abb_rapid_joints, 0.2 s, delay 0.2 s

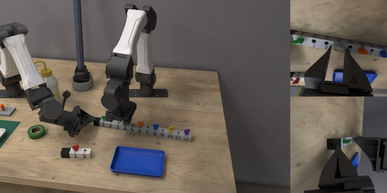R joints 40 29 118 -12 39 52, 281 88 32, -17 88 -45, -8 44 89, 0. L joints 19 9 112 58 90 3, 307 214 46, 1 0 -100, 28 96 0, 32. Camera 1117 256 710, -82 3 -57, 3 100 1
T_ROB_R: MoveAbsJ [40.1,29.3,118.1,-11.5,38.7,51.7], vmax, fine, tool0;
T_ROB_R: g_MoveTo 0.0;
T_ROB_L: MoveAbsJ [18.9,9.0,112.1,58.1,90.2,2.7], vmax, fine, tool0;
T_ROB_L: g_MoveTo 32.5;

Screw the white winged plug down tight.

T_ROB_L: MoveAbsJ [11.9,5.6,116.1,57.9,90.2,47.5], vmax, fine, tool0;
T_ROB_L: g_MoveTo 32.4;
